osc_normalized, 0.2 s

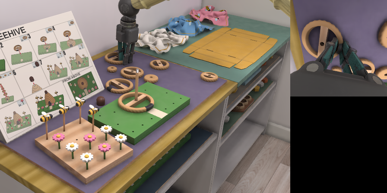R 900 -573 790, 6 -2 -100, -93 37 -6, 17. Camera 350 752 1414, 28 -83 -49, -94 -35 5

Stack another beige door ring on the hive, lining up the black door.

[-0.006, 0.000, 0.071, 0.000, 0.000, 0.000, 0.85]
